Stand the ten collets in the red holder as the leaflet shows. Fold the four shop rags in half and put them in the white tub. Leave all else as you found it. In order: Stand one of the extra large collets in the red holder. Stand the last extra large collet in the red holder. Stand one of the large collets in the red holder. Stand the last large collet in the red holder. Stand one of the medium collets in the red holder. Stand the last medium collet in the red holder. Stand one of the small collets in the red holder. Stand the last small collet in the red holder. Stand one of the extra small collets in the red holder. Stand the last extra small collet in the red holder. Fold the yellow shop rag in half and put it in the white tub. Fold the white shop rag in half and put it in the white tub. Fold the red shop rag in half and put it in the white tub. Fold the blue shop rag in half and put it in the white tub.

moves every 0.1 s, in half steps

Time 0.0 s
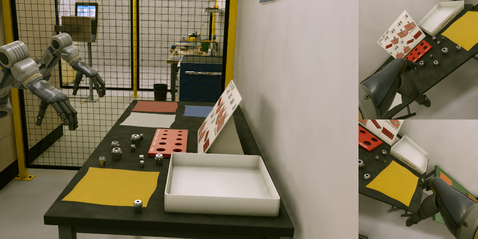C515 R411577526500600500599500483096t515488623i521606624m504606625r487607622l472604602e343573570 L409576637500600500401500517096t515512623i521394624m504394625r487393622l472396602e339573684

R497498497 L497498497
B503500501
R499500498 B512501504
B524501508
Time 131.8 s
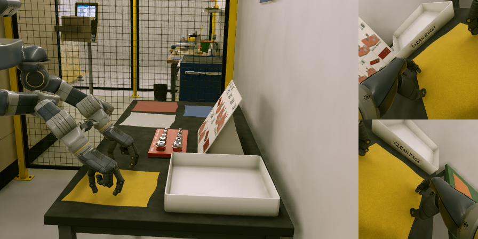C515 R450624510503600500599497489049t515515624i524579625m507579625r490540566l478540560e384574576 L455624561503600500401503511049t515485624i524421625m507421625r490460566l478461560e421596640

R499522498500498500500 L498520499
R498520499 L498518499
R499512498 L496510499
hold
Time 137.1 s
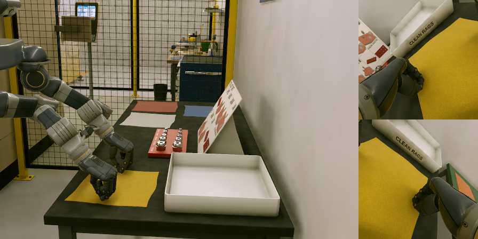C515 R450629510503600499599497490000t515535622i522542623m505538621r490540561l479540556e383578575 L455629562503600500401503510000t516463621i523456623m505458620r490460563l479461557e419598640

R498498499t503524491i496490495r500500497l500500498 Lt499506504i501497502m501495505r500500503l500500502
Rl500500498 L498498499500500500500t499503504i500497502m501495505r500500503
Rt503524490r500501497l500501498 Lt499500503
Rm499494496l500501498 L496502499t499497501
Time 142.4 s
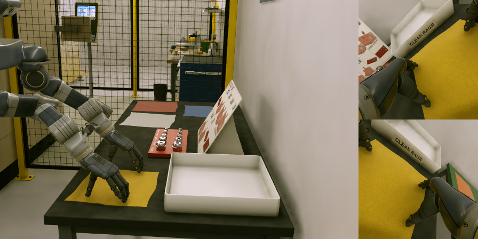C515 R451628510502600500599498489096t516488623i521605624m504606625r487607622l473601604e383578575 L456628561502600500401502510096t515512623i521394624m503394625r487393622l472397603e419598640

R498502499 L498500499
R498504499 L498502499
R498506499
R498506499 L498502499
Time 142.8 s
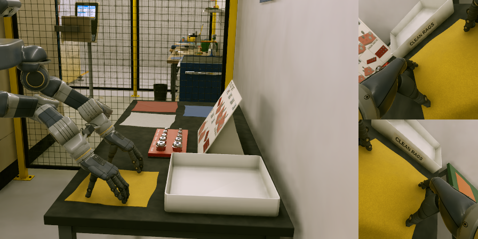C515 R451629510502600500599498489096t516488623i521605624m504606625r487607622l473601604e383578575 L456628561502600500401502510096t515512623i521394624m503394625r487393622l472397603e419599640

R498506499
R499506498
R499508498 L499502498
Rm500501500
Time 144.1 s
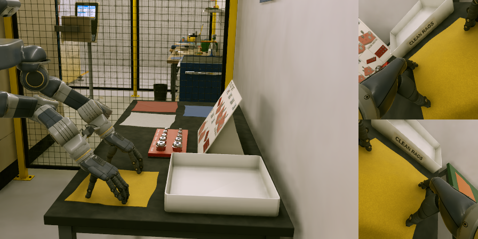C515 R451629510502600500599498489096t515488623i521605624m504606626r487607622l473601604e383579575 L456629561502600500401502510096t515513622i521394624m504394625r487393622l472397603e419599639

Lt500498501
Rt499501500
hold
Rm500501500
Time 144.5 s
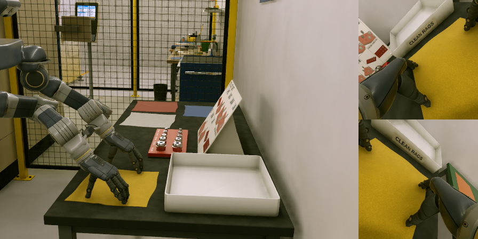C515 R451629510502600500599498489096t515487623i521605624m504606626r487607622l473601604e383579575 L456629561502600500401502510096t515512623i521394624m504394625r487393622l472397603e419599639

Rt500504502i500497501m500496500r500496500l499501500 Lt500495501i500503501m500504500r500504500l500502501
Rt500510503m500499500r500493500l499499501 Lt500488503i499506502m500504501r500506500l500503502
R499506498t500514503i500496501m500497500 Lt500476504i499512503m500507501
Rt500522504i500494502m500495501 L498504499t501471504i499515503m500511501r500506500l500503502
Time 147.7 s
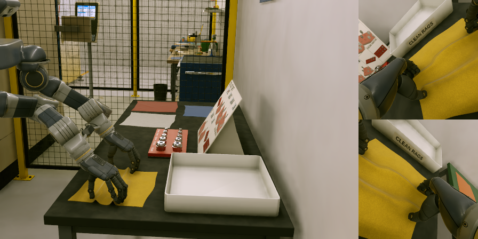C515 R450629510501600500599499489077t514502624i521592626m504597625r488592622l473589609e383578575 L455629561501600500401501511059t514490625i521418626m504415625r488415622l472414609e419599639

Rt501505500i500501499 Li500500499m500503500r500507500l500506500
Rt501504500i500502499 Lt501497500m500503500r500506500l500505500
Rt501503500m500499500 Lt501497500m500503500
Rt501507500i500499500m500498500r500499500l500502499
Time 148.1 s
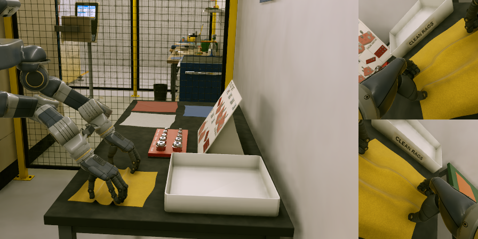C515 R451629510501600500599499489079t514501624i521594625m504596625r488591622l473589609e383578575 L456629561501600500401501511059t514492625i521418625m504418625r488421622l472420609e419599639

Rt501516500i500494500m500496500 Lt501499500i500498500m500499500r500498500l500498500
Rt502526499i500489501m500493500 L498502499t501502500i500495500m500495500r500492500l500492500
Rt502529498i500488500m500491500r500498500l499502499 Lt500505500i500493500m500492500r500488500l501491500
Rt501523499i500493500r500497500l499501500 Li500494500m500493500
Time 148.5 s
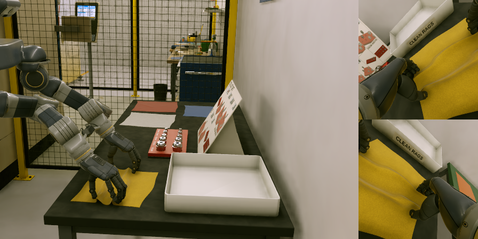C515 R450629510501600500599499489062t515511624i521584626m504591625r488590622l474588610e383578575 L455629562501600500401501511064t515492625i521413625m504414625r488414622l472412609e419599640

Rt501515499m500494500r500493500l499497500 Lt500506500l500496499
Rt501509499i500497499m500493500r500491500l499494499 Lt500506499
Rt501507500i500499500m500495500r500492500 L499504498t500506499
Rt501505500l500497499 Lt500507499
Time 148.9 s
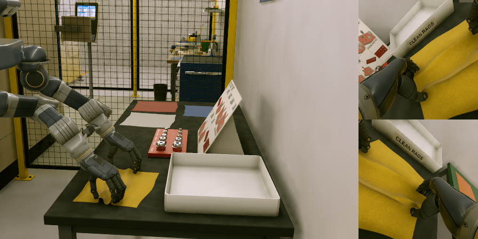C515 R450629510501600500599499489051t515516624i521579625m504584625r488580622l472581609e383578575 L456629561501600500401501510071t515495624i521410625m504410625r488410622l472408608e419599640

R501504498m500498500r500497500l500498500
Rt500504500i500501500
Rt500503500 L496504499
Lt501505500
hold
Rt500503500 Lt501506500m500499501
hold
Rt501505500i500499500 Lt500499500i500505500m500504500r500504500l500504501
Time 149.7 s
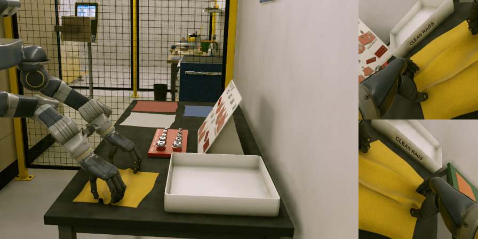C515 R451629510501600500599499489052t515515625i521581626m504583625r488578622l472579609e383578575 L456629562501600500401501510072t515497624i521410625m504410625r488410622l472408608e419599640

Rt501515498i500494500m500497500 Lt500489500i500513500m500512500r500512500l500512501
Rt502526495i500489499m500494499 Li500513500r500512500l500512501
Rt503534490i500485497m500491498r500498500l500499500 Lt500488500i500505500m500511500r500505500l500504500
Rt502525493i500488498m500491499r500495500l500495500 L499504498t500501500i500503500m500505500r500504500l500502500
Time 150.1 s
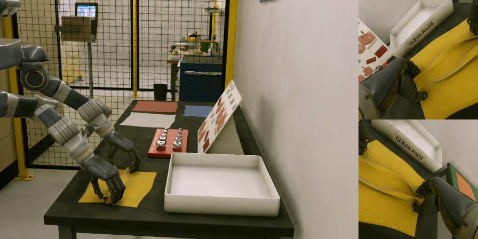C515 R451629510502600500599498489022t516537620i521571625m504577624r488578622l472579609e383579575 L456629561502600500401502511058t515493624i521422625m504418626r488421622l472420610e418599640

R498504499t500506499i500494499m500493500r500493500l500493500 Lt501495500i500503500m500502499r500505500l500504500
R498504499t499493504i500499500r500493500l500493500 L498502499t501482499i500510499m500505499
R496506499t499491505i500500501r500494500l500494500 Lt502469495i500515497m500508498
Rt499491504i500502501r500496500 Lt503466493i500516496m500510498r500503500l500503500
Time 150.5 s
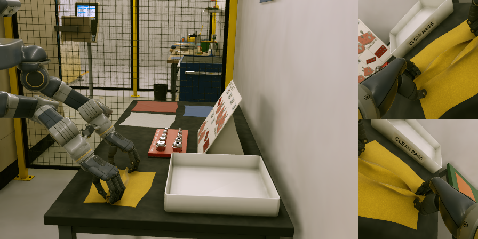C515 R451629510503600499599497489015t516540621i521566624m504574624r488569622l472571609e383579575 L455629561501600500401501511039t515480624i521431624m504423625r488425622l472423610e419599639

Rt499493502m500497501r500497500l500497500 Lt502475493i500514497m500511498r500508500l500508500
Rt499494502r500497500l500498500 Lt500495499i500506500m500508500r500510500l500510500
Rt499493502i500503501 L496502499t499506503r500510500l501509500
Lt499509504i500500501m500503501r500508500l501507500
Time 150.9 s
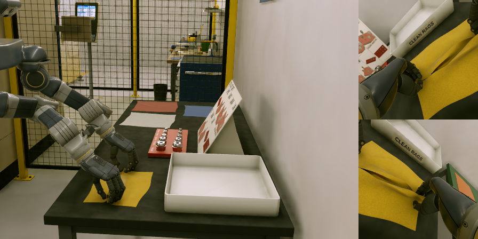C515 R451629510503600499599497489018t516537622i521567625m504573625r488566622l472568609e383579575 L456629561502600500401502510009t516461620i521442623m504434624r488435622l472433610e418599640

L499502498t499508503i500500502m500502501l500506500
Rt499494501l500499500 L499504498t499507503i500499502r500504500
Lt499507503m500502501r500503500l500503500
Li500499501r500503500l500503500
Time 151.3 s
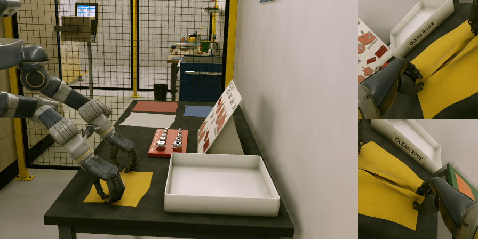C515 R451629510503600499599497489020t516535622i521568625m504573625r488565622l472567609e383579575 L456629561502600500401502510011t516465622i521443624m504435625r488441622l472439610e418599640

Rt500494502 L496504499m500502500r500503500l500503500
Ri500502500 Lm500503500r500503500l500503500
R494506498
Lr500502500l501502500
Li500501501
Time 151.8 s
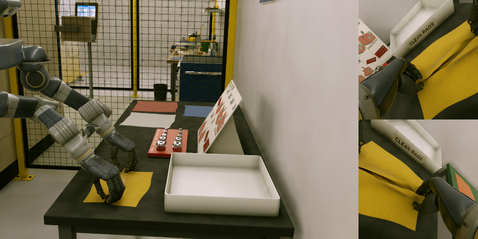C515 R451629510503600499599497489021t516535623i521569625m504573625r488565622l472567609e383579575 L456629561502600500401502510010t516465623i521443625m504437625r488445622l472443610e418599640

hold
Lm500502500
Lt499505501m500502500r500501500l500501500
Rt500496501i500499500 Li500501500
Rt500501500i500497500m500496500 L494504498t499505501i500498500m500499500r500498500l499498500
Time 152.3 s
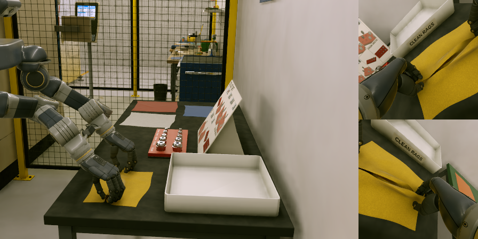C515 R451629510503600500599497489021t516535623i521569625m504573625r488565622l472567609e383579575 L456629561502600500401502510010t515466623i521444626m504440625r488447622l473445610e418599640

Rt500504499i500495499m500495499 Lt499506501i500493500m500495500r500491500l499491500
Rt500505499i500495499 Lt500507501i500490500m500493500r500487500l500488500
Rt500503499i500497499 Lt500508502i501490500r500489500
Rt500500501i500500501m500496500 Lt500509502i501491500r500493500l501493499
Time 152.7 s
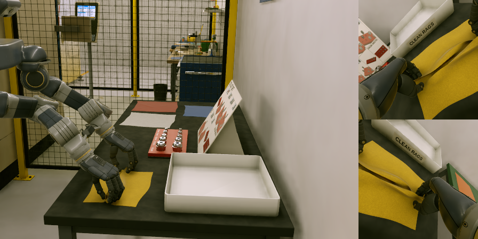C515 R451629510503600499599497489016t516537622i521564624m504571625r488565622l472567609e383579575 L456629561502600500401502510018t515467623i521434625m504433625r488434622l472433610e418599640

Rt500498501i500502501m500498500r500499500l500499500 Lt500510502
Rt500497501 Lt499511502l500498500
Ri500501500m500497500r500498500l501498500 Lt499512502i500501500
Rt500496501 Lt499513502
Rm500498500 Lt499514502
Ri500501500 Lt499514502i500501500
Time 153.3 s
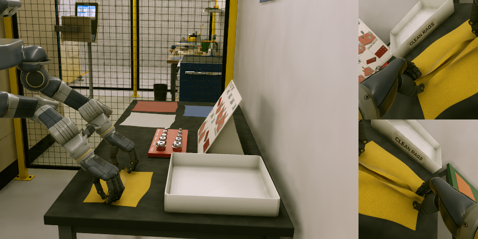C515 R451629510502600500599497489017t516536623i521566625m504570625r488563622l473565609e383579575 L456629561502600500401502510024t515472623i521432625m504433625r488432622l472430609e418599639

Rt499496501
Lt500508502r500503500l500502500
Lt500498500i500502500m500501500r500505500l500505500
Rt500499501i500499500m500498500 Lt501490498i499505499m500503499
Rt501510497i500493499m500495499 Lt502478493i499512497m500507498r500503500
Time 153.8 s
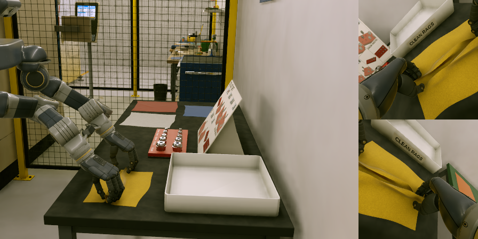C515 R451629510503600500599497489017t516536623i521567625m504570625r488563622l473565609e383579575 L456629561501600500401502510022t515470624i521433625m504433625r488435622l472433610e418599639

R496506499t502523491i500486496m500491498 L498502499t504467486i499518494m500510497r500502500l500502500
Rt504531483i499482493m501488496 Lt504472486i500516494m500509497r500503500l500502500
Rt503525486i499484494m501489497r500499500l500499500 Lt503480490i500514495m501507498r500504500l500504500
Ri499483494m500491497r500498500l500498500 L498500499t503481490i499515495m501506499r500504500l500504500
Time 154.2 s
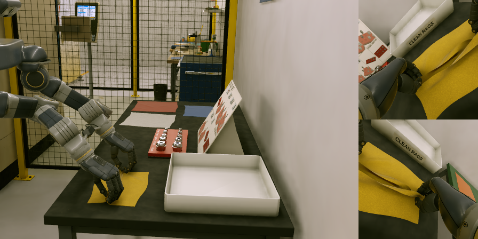C515 R451629511502600500599498489000t516549618i520563624m504563624r488563622l473565609e383579575 L456629561501600500401501511000t517453618i522441623m504443622r488439622l472437609e418599640

Rt503519490m500493498 L499502498t503481490i498516494r500503500l500504500
Ri500482494 Lt503480489i498517493m500506498r500503500l500503500
Rt504520489i500481493m501492497r500498500l500499500 L498504499t503479488i499518493m500507497r500503500l500503500
Rl500498500 Li500519493m500507498r500503500
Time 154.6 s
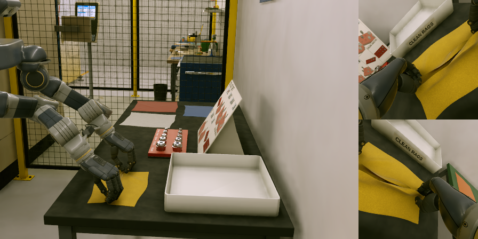C515 R451629511503600500599497489000t516549619i521563625m504563624r488561622l473563609e383579575 L456629561502600500401502511000t516452619i520441624m504444623r488443622l472442610e418599639

Ri499480493m500491497
R496506499 Lt504478488l501501500
Lt503477487i499519492m500507497r500501500l501502500
Rt503521489r500499500 Li498520492r500502500
